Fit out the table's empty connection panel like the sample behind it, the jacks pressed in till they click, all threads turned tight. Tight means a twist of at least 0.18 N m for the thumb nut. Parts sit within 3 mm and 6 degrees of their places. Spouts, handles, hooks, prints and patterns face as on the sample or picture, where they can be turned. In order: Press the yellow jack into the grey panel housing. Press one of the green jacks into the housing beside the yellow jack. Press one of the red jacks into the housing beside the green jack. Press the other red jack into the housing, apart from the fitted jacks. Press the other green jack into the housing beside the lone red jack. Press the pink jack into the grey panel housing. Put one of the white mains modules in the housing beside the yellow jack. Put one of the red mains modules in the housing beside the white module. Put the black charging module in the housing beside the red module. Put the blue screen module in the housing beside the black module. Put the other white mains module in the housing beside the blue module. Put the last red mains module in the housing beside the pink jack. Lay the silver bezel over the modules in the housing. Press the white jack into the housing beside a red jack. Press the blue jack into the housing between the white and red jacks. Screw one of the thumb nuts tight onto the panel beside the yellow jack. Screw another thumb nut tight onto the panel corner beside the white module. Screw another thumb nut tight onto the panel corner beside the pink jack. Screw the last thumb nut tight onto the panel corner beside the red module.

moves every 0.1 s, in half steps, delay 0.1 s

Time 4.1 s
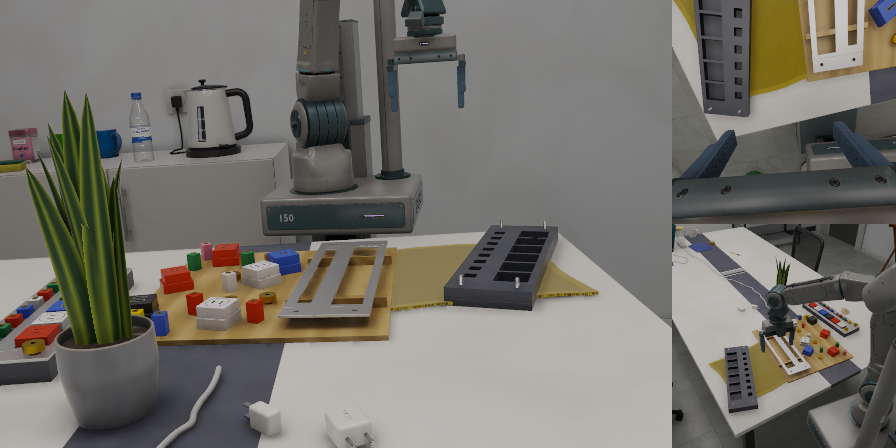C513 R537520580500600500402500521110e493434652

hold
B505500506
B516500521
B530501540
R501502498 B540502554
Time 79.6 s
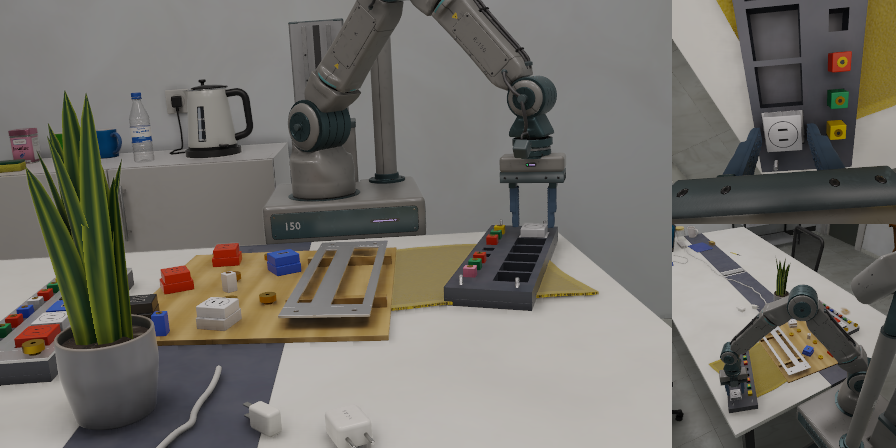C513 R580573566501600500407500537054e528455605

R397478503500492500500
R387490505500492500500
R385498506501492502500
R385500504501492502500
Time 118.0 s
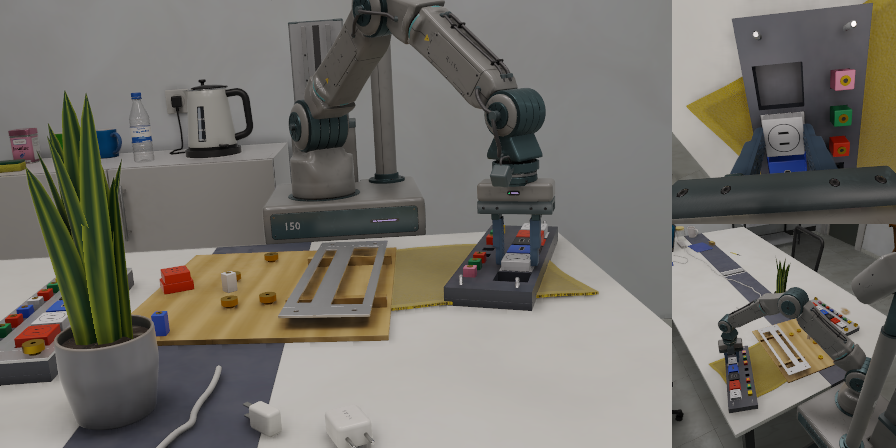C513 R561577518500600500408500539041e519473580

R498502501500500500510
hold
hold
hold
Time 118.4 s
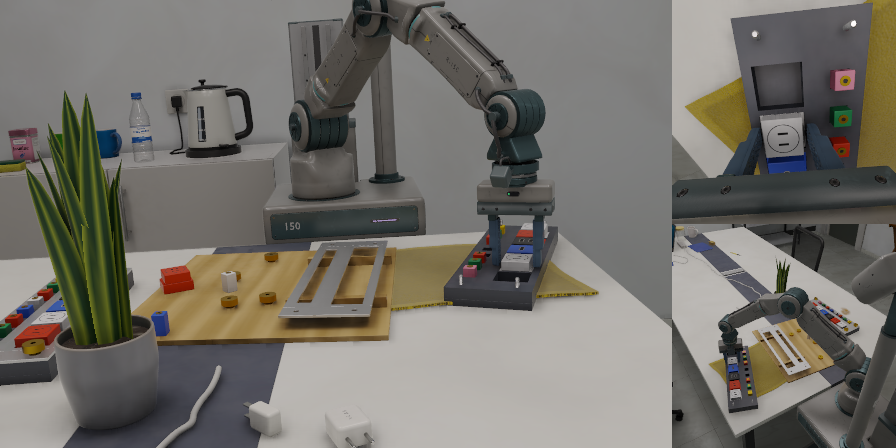C513 R561578518500600500408500539051e520473580

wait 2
R498474501500496500500
R488452501500490500504
R456446506500486500500
R422462512500484500500
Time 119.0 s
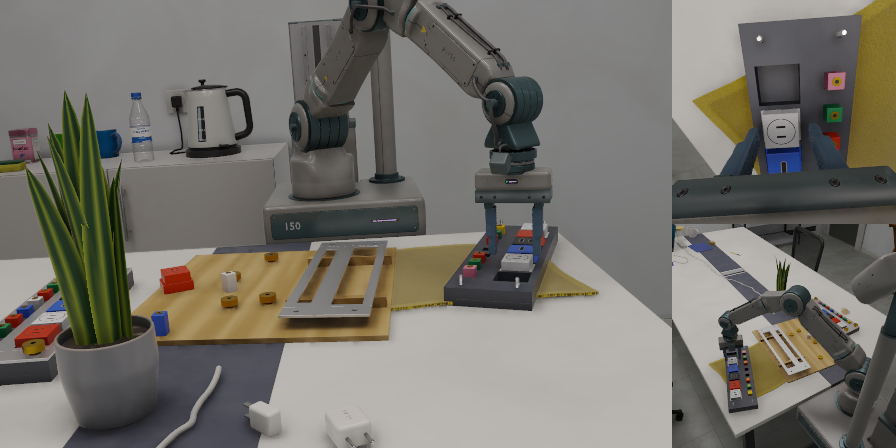C513 R559572518500600500406500535055e518470581

R399478512500484500500
R390490515500484500500
R388498516500484500500
R388498516500482500500
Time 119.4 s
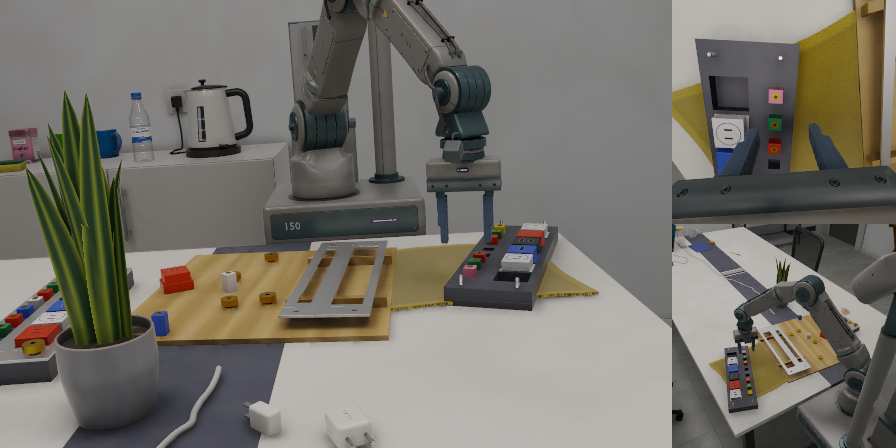C513 R539568521500600500403500524055e507461585

R390500515500482500500
R387500514501484502500e435478512
R387500514501484502500e435482514
R388500516500484500500e440484515
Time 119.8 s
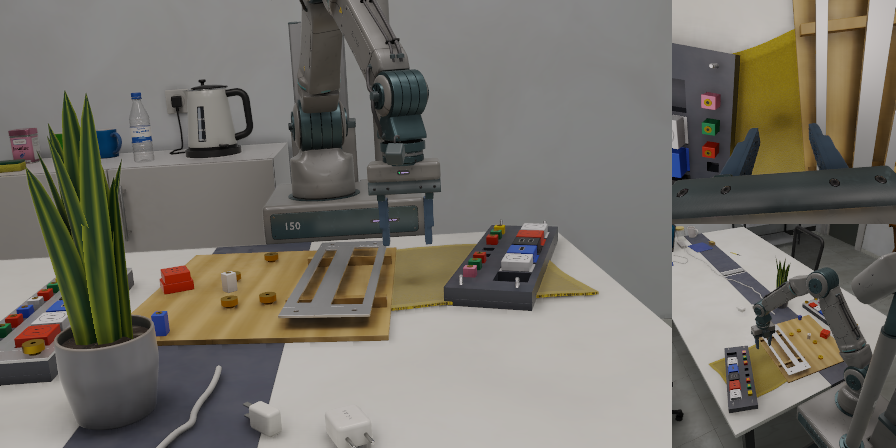C513 R516568524500600500401500512055e494455588

R390500515500482500500
R388500516500482500500
R387500514501484502500
R387500514501484502500
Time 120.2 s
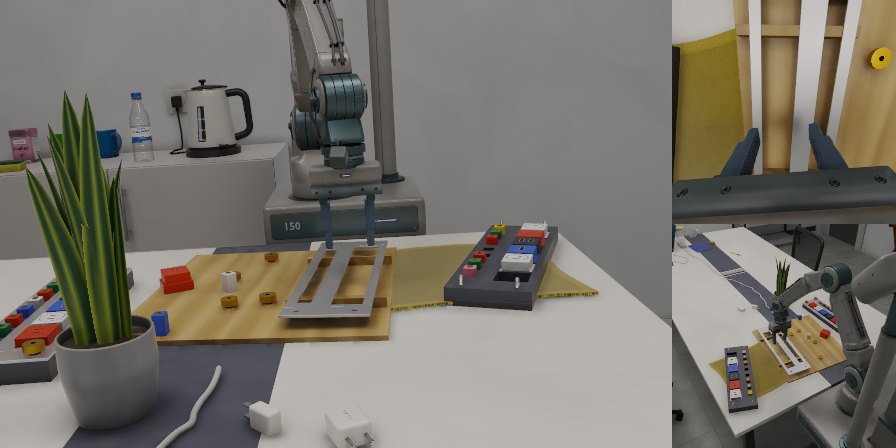C513 R493568527500600500400500500055e482452592

R390500515501484502500
R388498516500484500500
R388498516500484500500
R388500516500482500500
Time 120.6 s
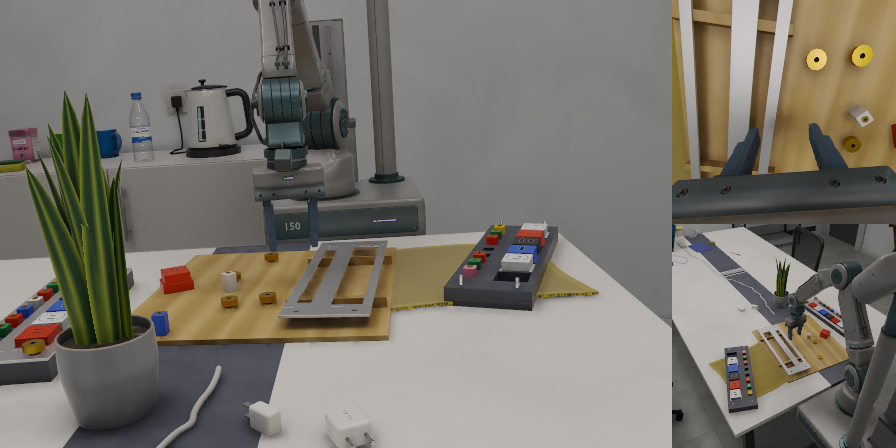C513 R471568530500600500401500488055e471451595

R390502515500482500500
R390504515500484500500
R389506513501484502500
R389510513501484502500
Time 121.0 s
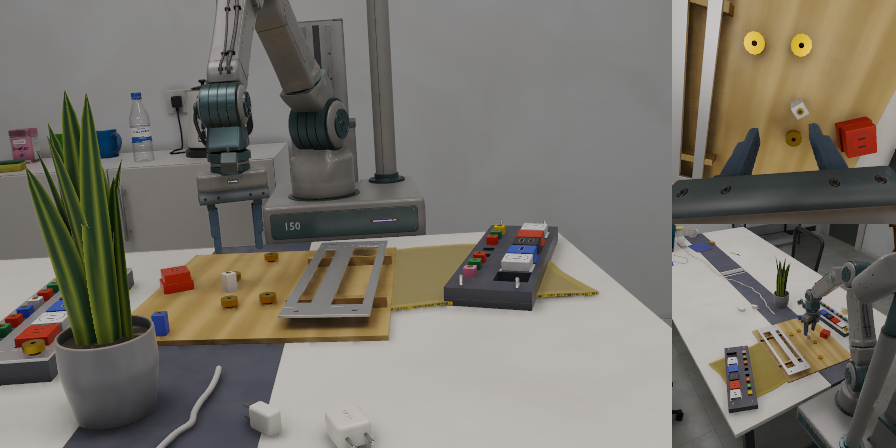C513 R448568533500600500403500476055e460451598

R396516513500484500500
R406520512500484500500
R428518510500488500500
R448514507501492502500
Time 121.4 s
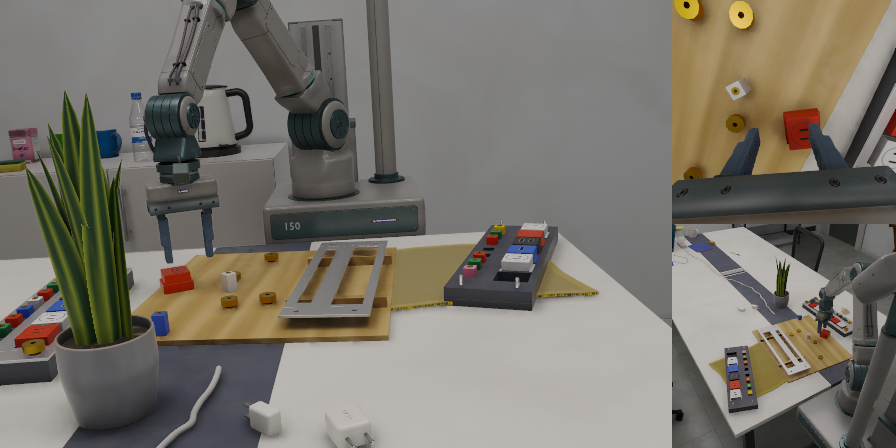C513 R428571535500600500406500465055e449455599

R472508504
hold
hold
hold
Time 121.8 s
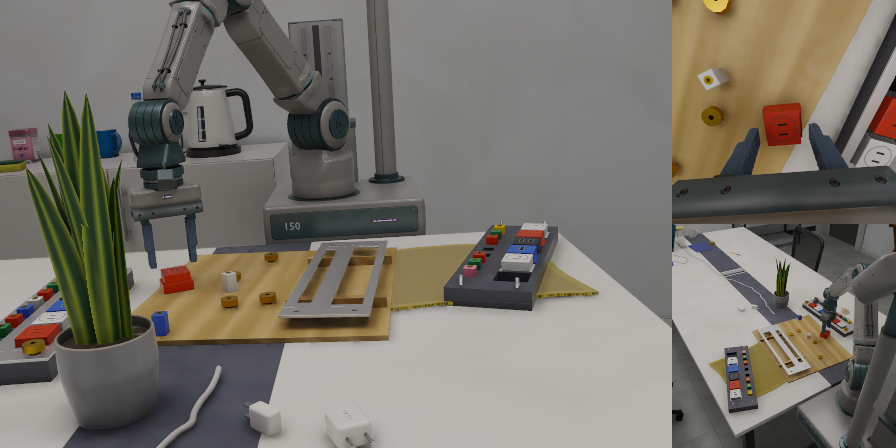C513 R423573536500600501407500463055e446457598

hold
R502514499
R502526499
R500530500
R498520501
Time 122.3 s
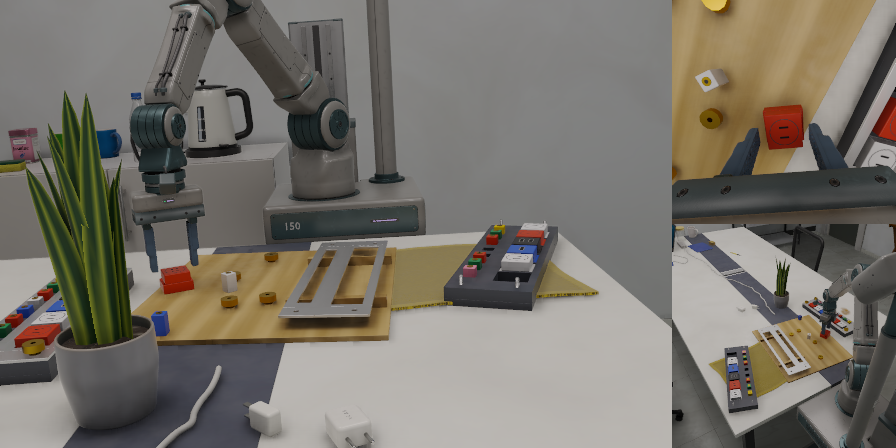C513 R423576536500600501407500463055e445458597

R501510502
hold
R500500500
R498500501499500498460
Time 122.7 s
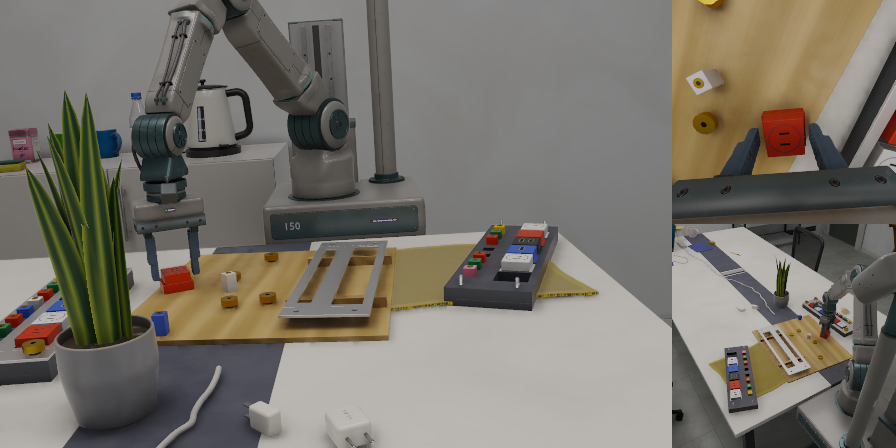C513 R423578536500600501407500463055e445460596

R500500500499500498460
R500500500500500500460
R502500499500500500490
R500500500500500500490
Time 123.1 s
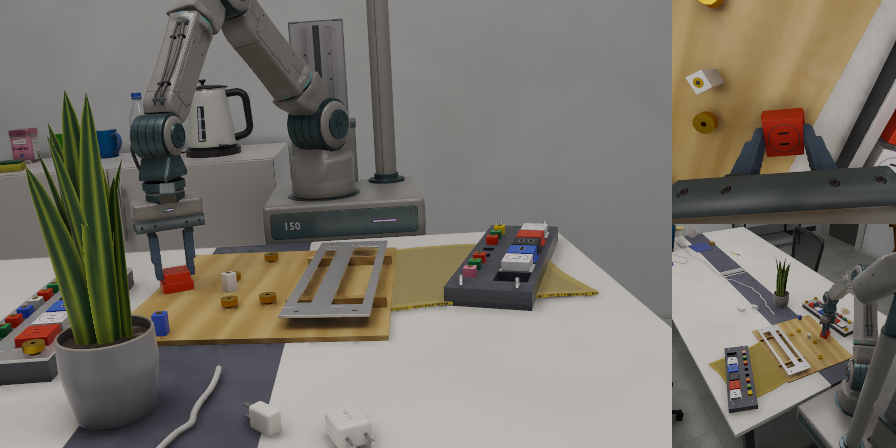C513 R423578536500600500407500463041e444460596

R498500501500500500490
R500500500
hold
hold
hold
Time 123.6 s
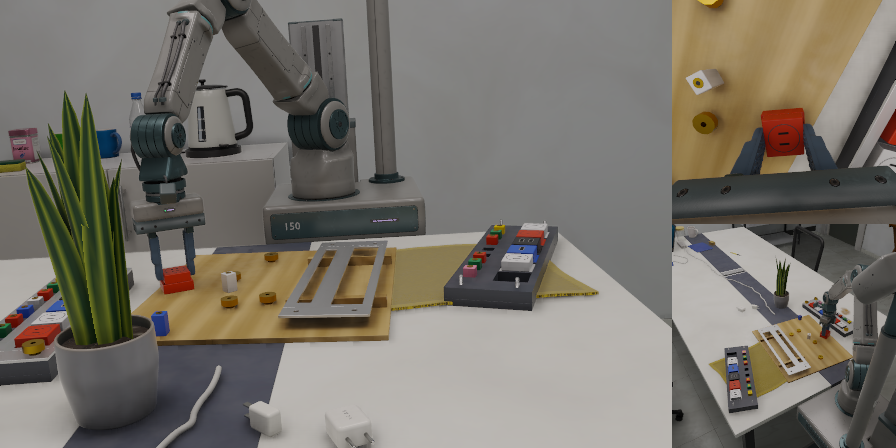C513 R423578536500600500407500463041e444460596

hold
R500462500
R506430498
R535420492498504501500
R570442484500510500500
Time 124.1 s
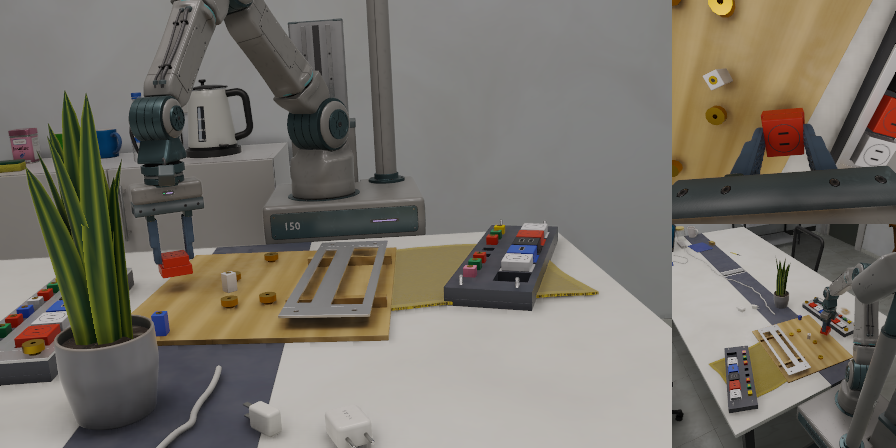C513 R424569536500600500407500463041e446456599

R595468477500514500500
R604486477500516500500e545488491
R607498475500518500500e542492486
R607500475500518500500
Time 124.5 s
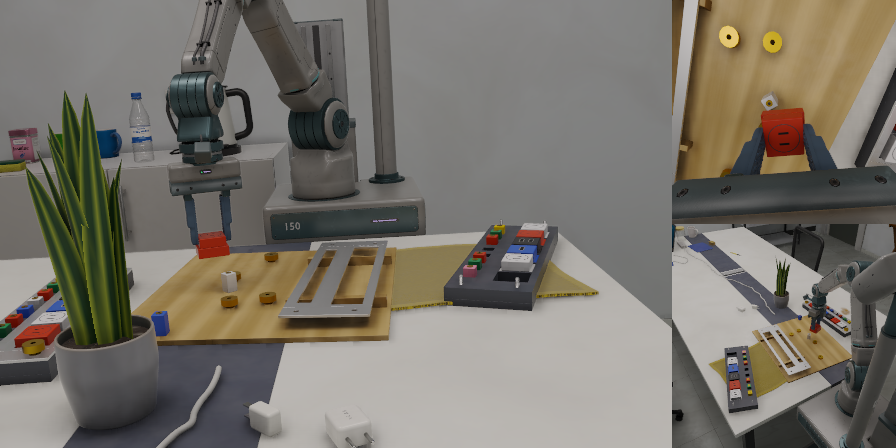C513 R443563531500600500404500473041e456451600

R609500475500518500500
R609500475499518498500
R609498475499518498500
R607500475499518498500
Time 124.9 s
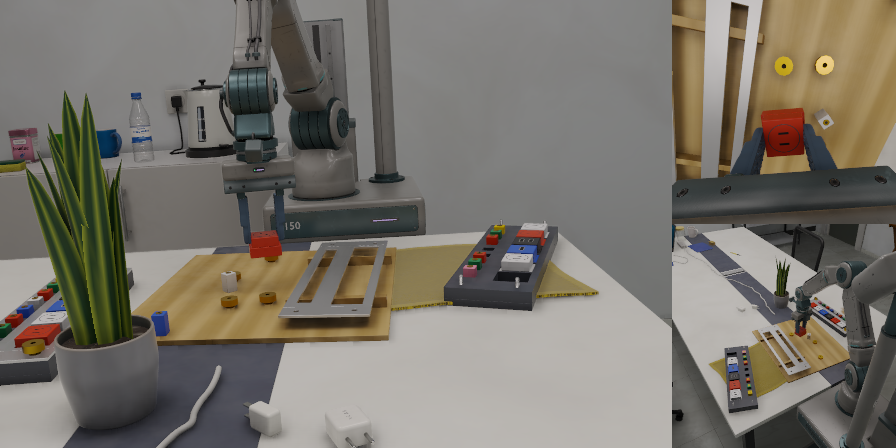C513 R465563526500600500401500486041e466451596

R607500475500518500500
R607500475500518500500
R609500475500518500500
R607500475499518498500
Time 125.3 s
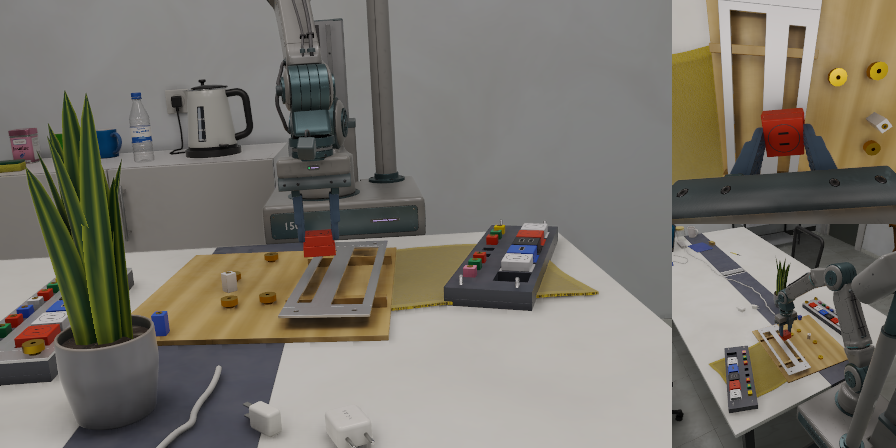C513 R487563521500600500400500498041e476452592

R607500475499518498500
R607500475500518500500
R609500475500518500500
R609500475500518500500
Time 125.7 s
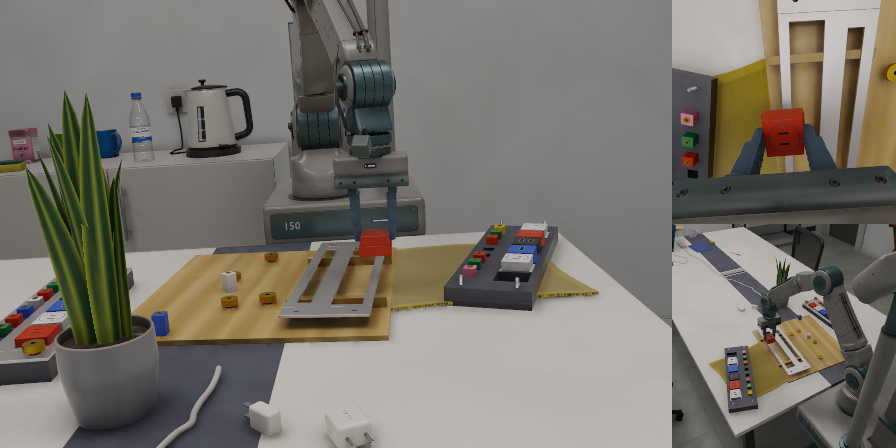C513 R509563516500600500401500511041e487455587

R607500475499518498500
R607502475499518498500
R607504475500518500500
R605506476500518500500
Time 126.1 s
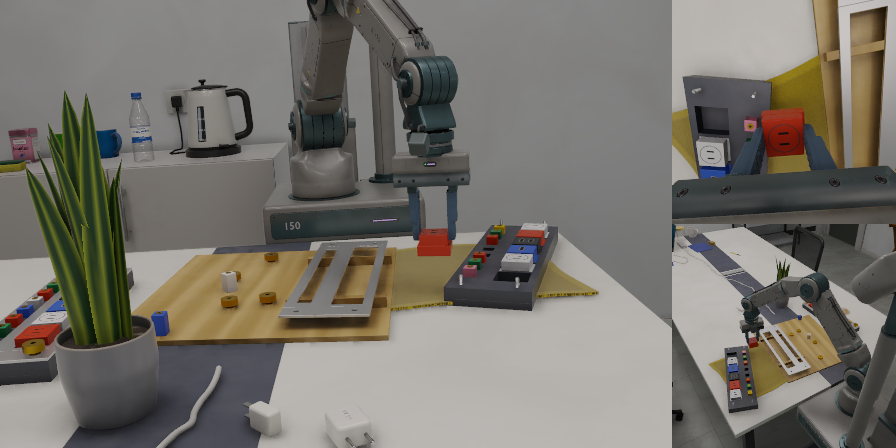C513 R531564511500600500403500524041e499461582

R601510475500518500500
R591512478498516499500
R572512483498512501500
R551508490500510500500
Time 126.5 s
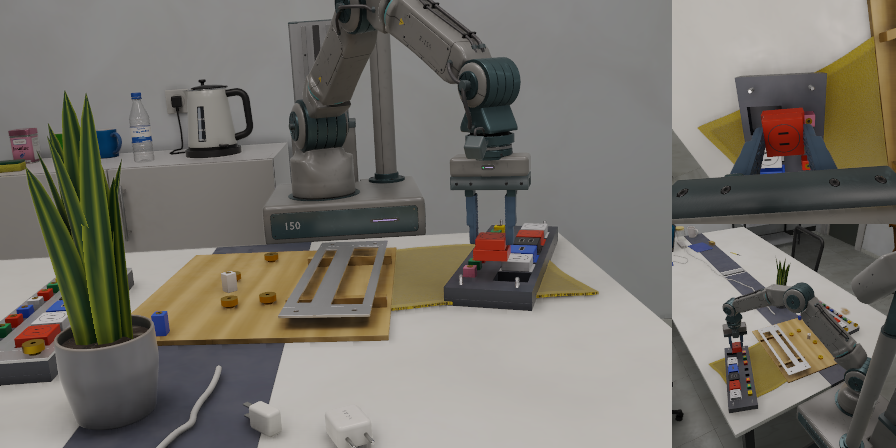C513 R551566506500600500407500536041e512471578

R527504494
hold
hold
R498498499
